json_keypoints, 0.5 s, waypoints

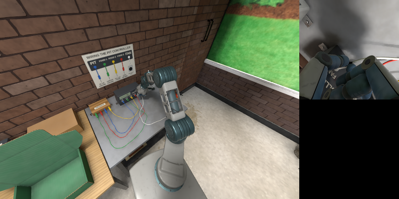R 724 -70 58, 41 10 -91, -44 89 -9, 0, tips 0 -13 158, -16 0 125, 0 6 152, 23 0 95. Base. Camera 14 131 738, 64 -27 -72, -39 -92 0
{"arm": {"points": [674.7, -82.8, 166.7, 727.9, -79.4, 58.7, 719.1, -61.5, 56.8], "thumb": [0.0, -13.3, 158.0], "index": [-16.3, 0.0, 125.0], "middle": [0.0, 5.7, 152.3], "ring": [22.8, 0.0, 95.5]}, "base": [0.0, 0.0, 0.000]}

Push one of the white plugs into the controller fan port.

{"arm": {"points": [684.5, -80.5, 167.7, 738.3, -76.9, 60.0, 729.6, -59.0, 58.1], "thumb": [0.0, 4.3, 147.7], "index": [-19.0, 0.0, 121.2], "middle": [0.0, -15.3, 136.6], "ring": [23.0, 0.0, 98.7]}, "base": [0.3, 0.0, 0.001]}
